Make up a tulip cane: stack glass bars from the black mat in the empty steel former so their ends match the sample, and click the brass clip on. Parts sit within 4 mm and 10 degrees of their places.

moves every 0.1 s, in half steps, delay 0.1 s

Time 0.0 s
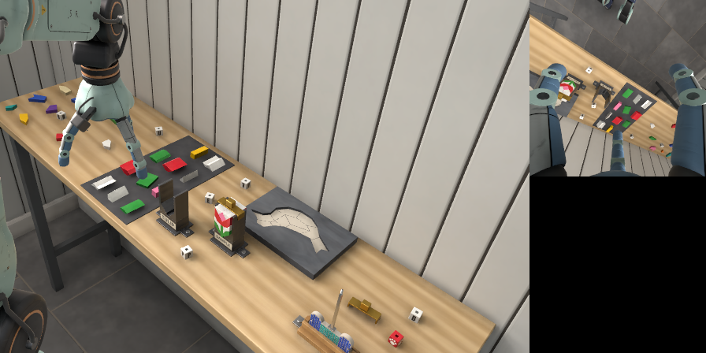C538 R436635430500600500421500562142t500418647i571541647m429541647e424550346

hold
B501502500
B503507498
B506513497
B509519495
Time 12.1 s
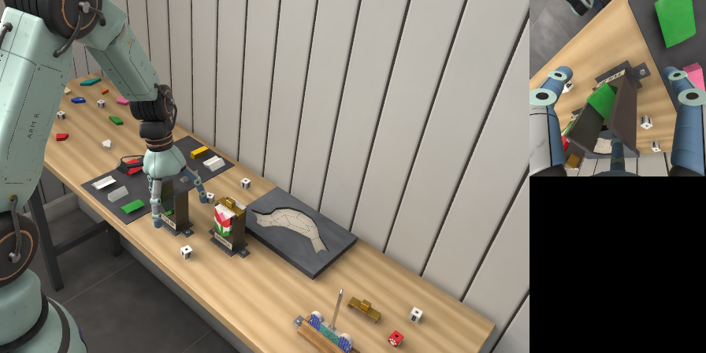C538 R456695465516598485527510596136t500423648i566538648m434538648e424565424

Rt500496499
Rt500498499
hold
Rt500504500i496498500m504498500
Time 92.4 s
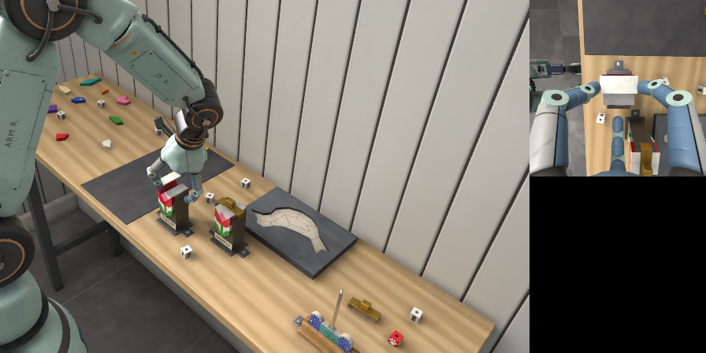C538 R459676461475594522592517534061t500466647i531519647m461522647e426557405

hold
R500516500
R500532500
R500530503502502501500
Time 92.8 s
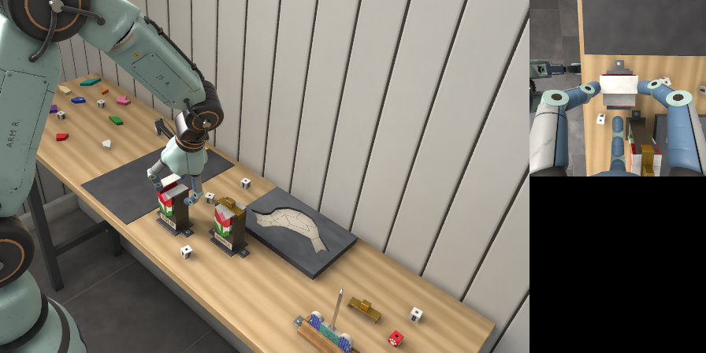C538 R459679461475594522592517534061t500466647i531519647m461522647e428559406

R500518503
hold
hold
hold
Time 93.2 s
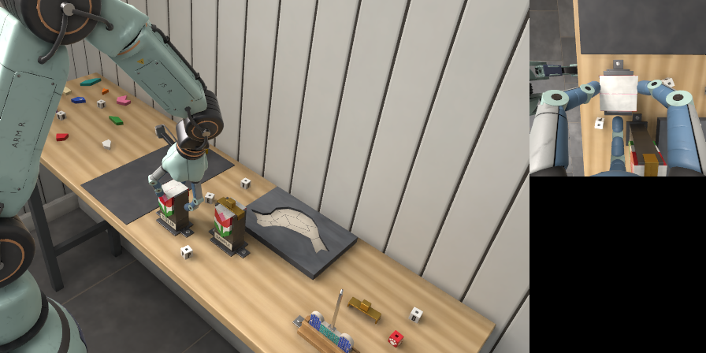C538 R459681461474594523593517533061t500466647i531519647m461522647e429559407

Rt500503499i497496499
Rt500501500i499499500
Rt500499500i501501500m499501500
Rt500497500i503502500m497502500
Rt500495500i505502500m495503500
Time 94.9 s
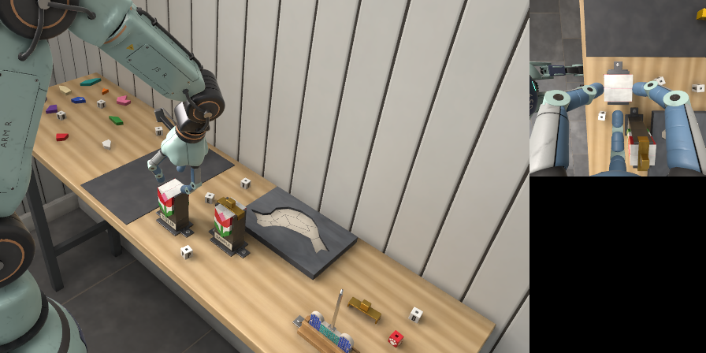C538 R459670461475594523593517533045t500470646i526515646m473515646e424556403

R540434479t500515495i482490492m518490492
R562432468t500495503i506503504m494503504
R576444459497508500500t500508498i490494496m511494496
R586458453494518498500t500492504i510505505m491505505
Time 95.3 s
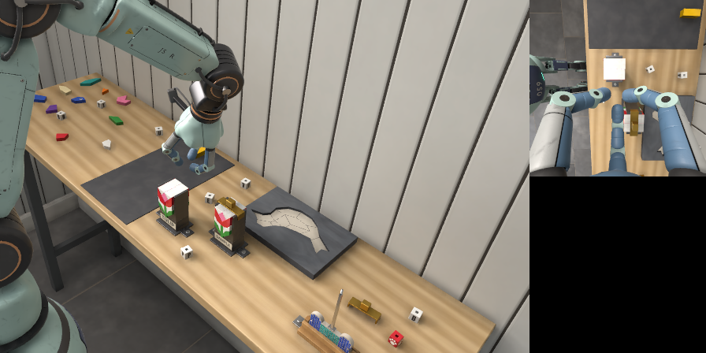C538 R471654454475594523593517531023t500478644i516509644m484509644e422554398

R590470451491526499500t500495502m493504503
R588478450491530499500
R592486448491532499500i504503501
R592490448491534499500
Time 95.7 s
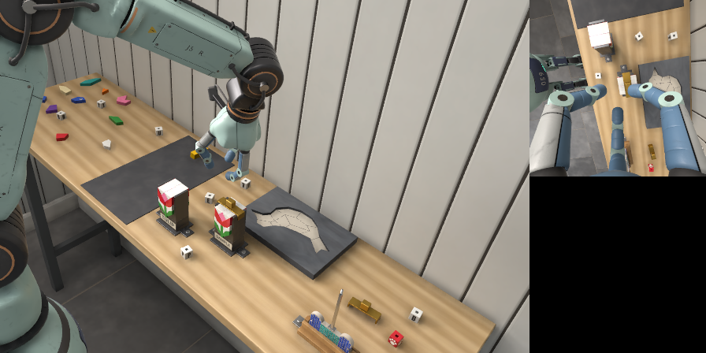C538 R489649444480595522598518513036t500474646i522512646m478513646e426556397

R592498448491534499500
R595504447490536497500
R592508448490536497500
R592512448490536497500
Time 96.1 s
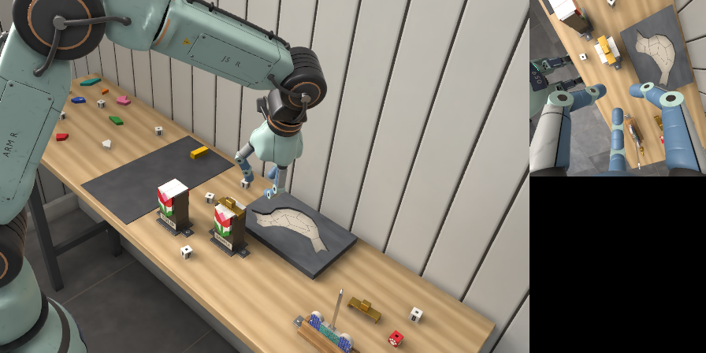C538 R511649430486597520597517482037t500473647i523513646m477513647e439561397

R590518451490536497500
R588522453490536497500
R586528453491536496500
R583534454491538496500
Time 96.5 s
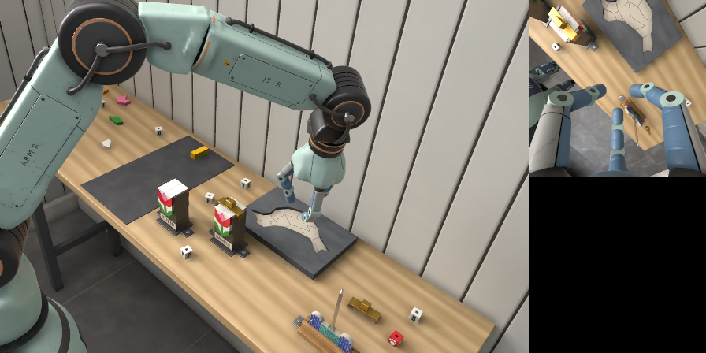C538 R530653419492598515588514455037t500473647i523514646m477513647e452568395

R580538457490536497500
R577544462490536497500
R573552464490536497500
R569558466491536496500
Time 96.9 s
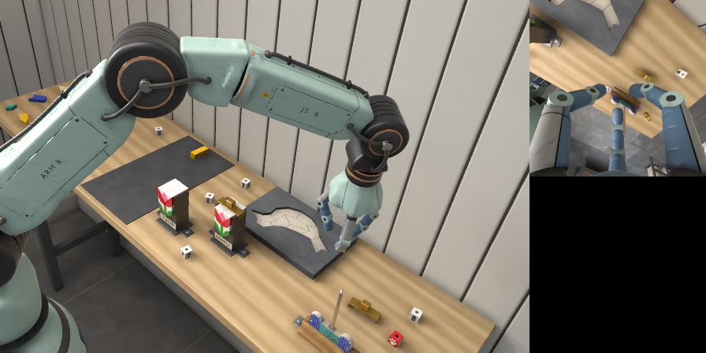C538 R547663410496599509573509432037t500473647i523514646m477513647e465579394

R562570468491536496500
R553578474490536497500
R541586480490534497500
R528584488492528497500
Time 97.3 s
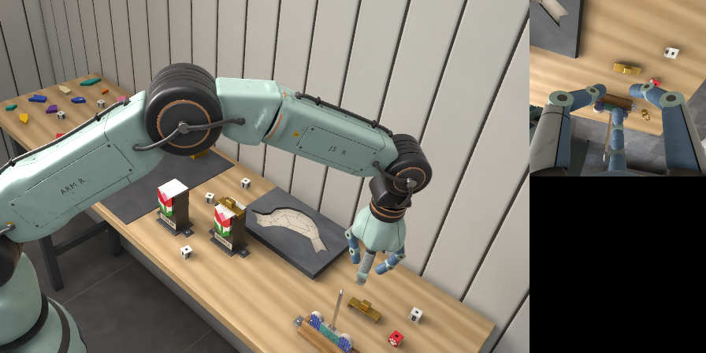C538 R558677404498600503555504416037t500473647i523514646m477513647e474589393

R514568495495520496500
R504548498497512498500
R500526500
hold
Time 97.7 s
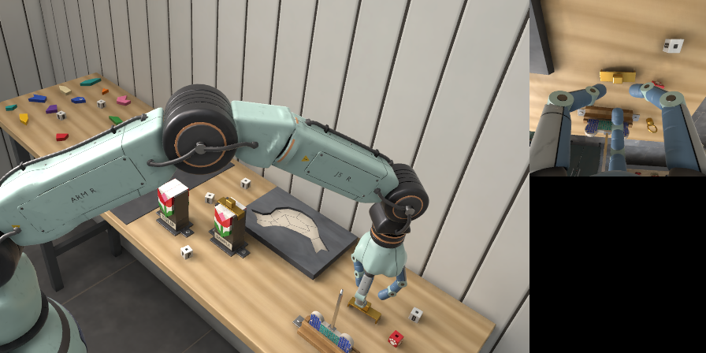C538 R561690402500600500543500410037t500473647i523514646m477513647e479598394

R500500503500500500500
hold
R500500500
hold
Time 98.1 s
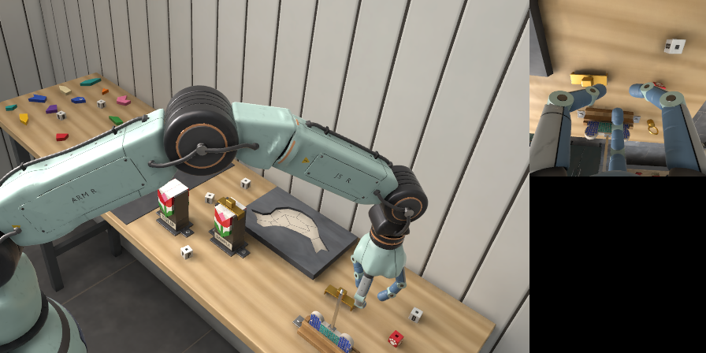C538 R561690402500600500543500410037t500473647i523514646m477513647e479598394

R497498500
R491488506500502500500
R481478513500504500500
R462484525500506500500
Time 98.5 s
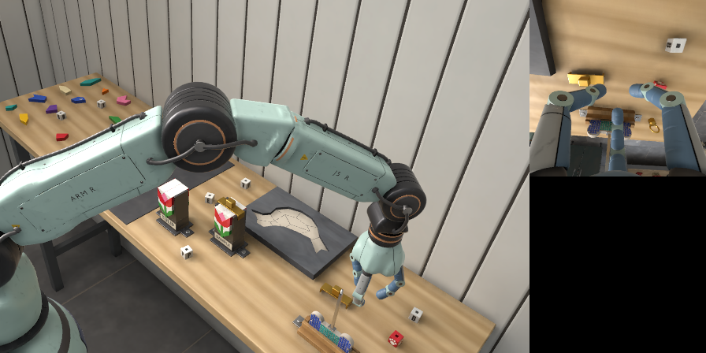C538 R559688404500600500542500409037t500473647i523514646m477513647e477595395

R448498531500506500500
R457512526500506500500
R474520516
R490516507
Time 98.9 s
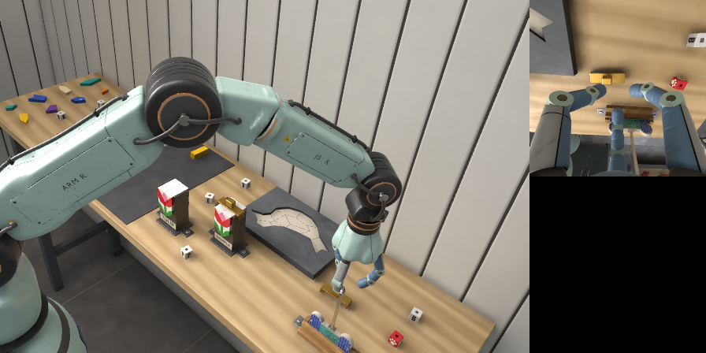C538 R551690409500600500538500407037t500473647i523514646m477513647e473589398

hold
hold
hold
R488520503500502500500
R477540508
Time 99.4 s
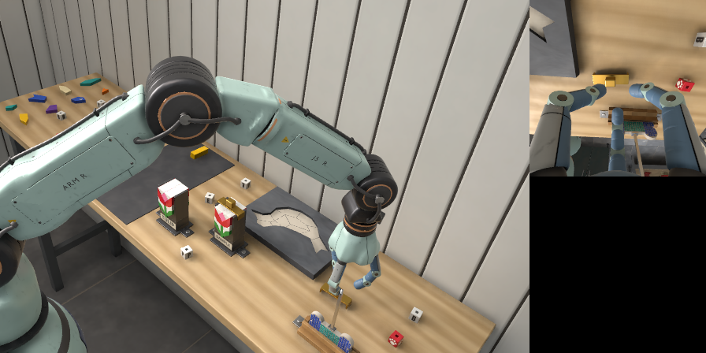C538 R549692410500600500537500407037t500473647i523514646m477513647e473589398

R483542507
R495534504
R500526500
R500516500
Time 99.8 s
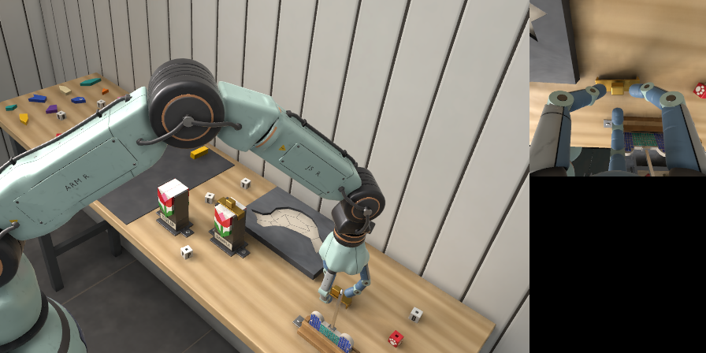C538 R547699411500600500537500407037t500473647i523514646m477513647e473590399

hold
hold
hold
Rt500505500i492495500m504498500
hold
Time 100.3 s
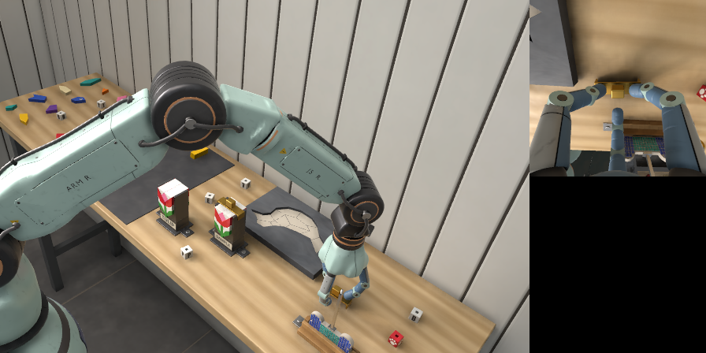C538 R547701411500600500537500407035t500474647i522513646m477513647e474591399

Rt500505500i496497500m504498500
Rt500505500i496498500m504497500
Rt500505500i498499500m504497500
Rt500501500m501499500
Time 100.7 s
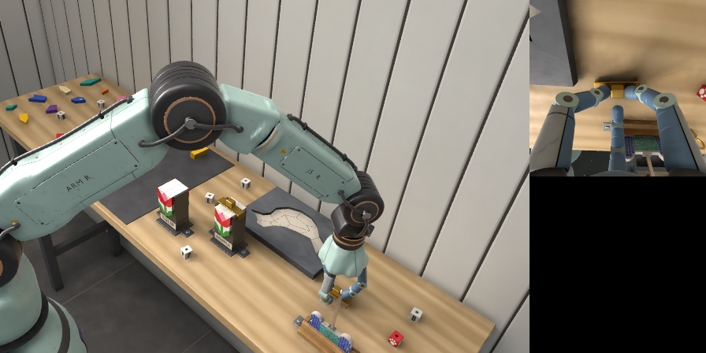C538 R547701411500600500537500407022t500481647i516509647m482510647e474591399

Rt500508497i489493495m511494495
Rt500516492i479487487m520489488
Rt500519490i476486484m523487485
Rt500515492i483486488m512493492
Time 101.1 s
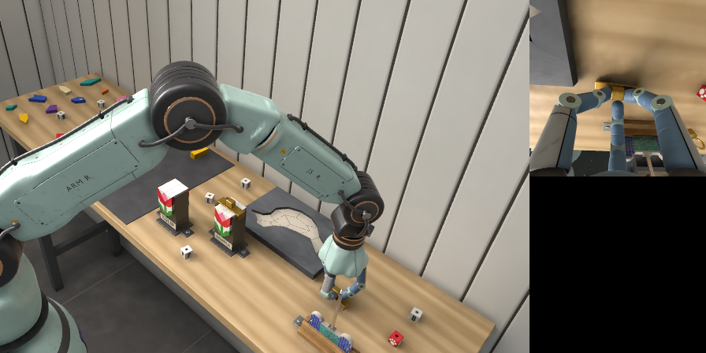C538 R547701411500600500537500407008t500484645i509511645m495503640e474591399

Rt500513494i489484491m505497498
Rt500507497i496488496m498501502
Rt500506498i498488497m498502502
Rt500506498i499489497m497503502
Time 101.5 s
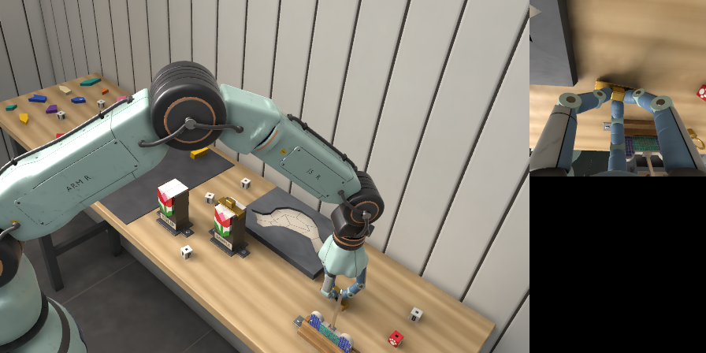C538 R547701411500600500537500407009t500483646i510510646m494503642e474591399

Rt500505498i499491498m496503502
Rt500504498i499493498m496502502
Rt500503499i499495499m496502502
R500490500
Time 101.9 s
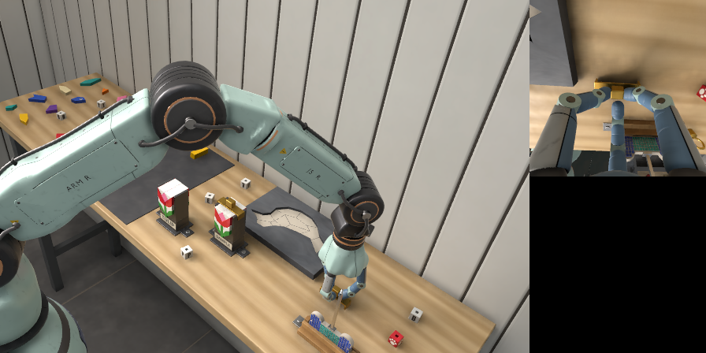C538 R547701411500600500537500407014t500482647i513509646m490506644e474591399

R499472502
R487450508
R468432517
R446428527502498501500i498496499m499501501
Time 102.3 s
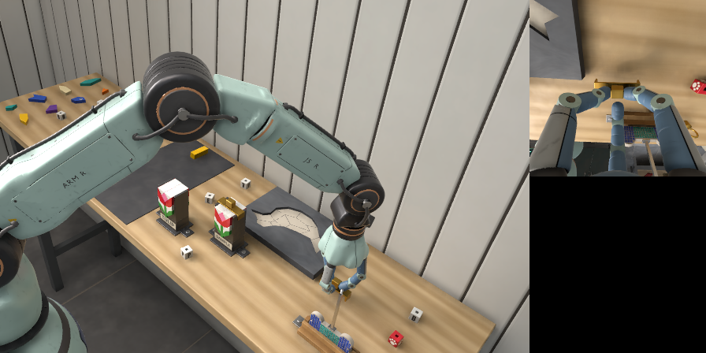C538 R544691412500600500537500407016t500482647i514508647m488507645e469585400

R433434535t500503499i498497499m498501501
R424444541500500500500
R420450543500500500500t500502499i498497499
R416454545500498500500m498501500
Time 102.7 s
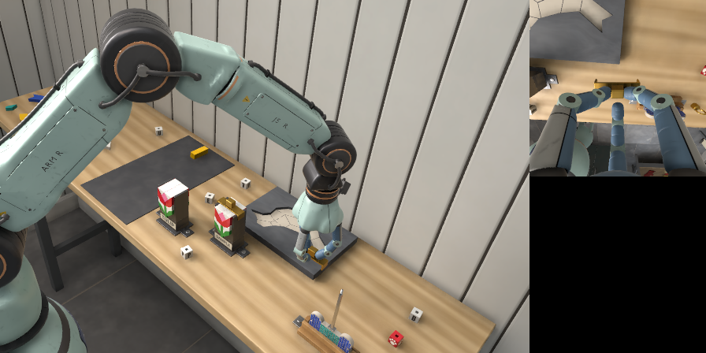C538 R528678421501600501538500407018t500482647i515509647m487508645e454571401

R413458546
R412462547502500501500t500502499i498498498
R412466547502500501500t500503499i496496498m501499500
R412470547502498501500t500506497i494495496m504497498
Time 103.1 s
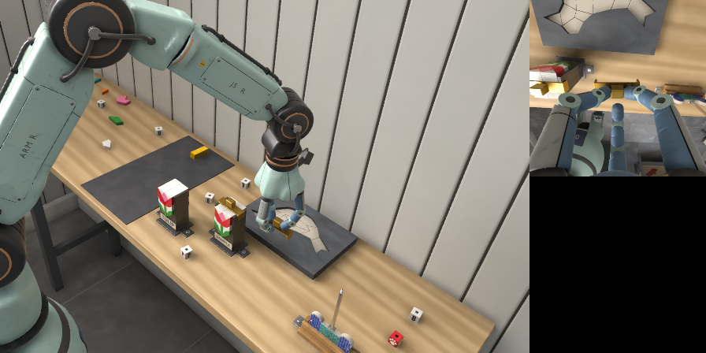C538 R509670432502600501539500408019t500481647i514509647m486508645e439562402

R410472549t500508497i491493495m508496497
R410474549
R408478549i493492495
R409482548502498501500t500506497i495492496m500499499
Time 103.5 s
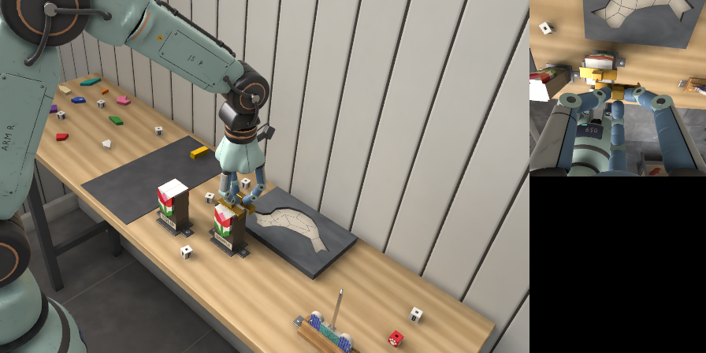C538 R492664441502600501539500408012t500483646i512510646m492505643e429557401

R410486549t500504498i497492497m497501501
R407492551t500503499i499493499m496502502
R408498549501500498500i500494499m496503502
R412510547501498498500t500504498i498494498m498501501
